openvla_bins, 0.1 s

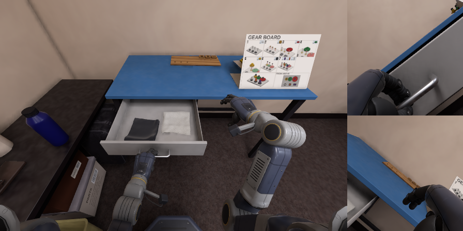R 226 -10 559, -8 24 97, -15 -96 23, 83, tips 15 -2 125, 24 96 125, 6 96 126, -10 40 66, -21 39 60. L -92 195 616, 10 9 99, -11 99 -7, 0, tips 17 -47 122, 24 -59 124, 7 -54 123, -10 -40 61, -21 -40 55. Base. Head 0 46. Camera 1323, 0 -70 -72

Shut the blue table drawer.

128 128 128 128 128 128 221 128 128 128 128 128 128 128 128 128 128 128 128 128 128 128 128 128 128 128 128 128 0 128 128 128 128 128 128 128 129 127 128 128 127 128 128 127 128 128 128 128 128
